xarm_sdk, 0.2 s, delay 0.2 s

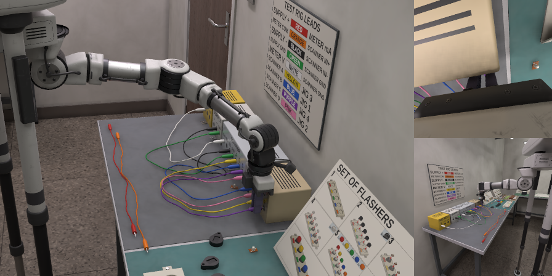R 630 -498 46, 0 0 -100, -34 -94 0, 10. Base. Camera -254 -1430 946, 53 71 -47, 82 -58 5
arm.set_servo_cartesian([629.6, -497.9, 46.5, 179.9, -0.3, -20.2])
arm.set_gripper_position(76)
base.move(0.0, 0.0, 0.0)

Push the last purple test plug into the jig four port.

arm.set_servo_cartesian([645.3, -504.6, 46.8, 179.7, -0.6, -20.2])
arm.set_gripper_position(0)
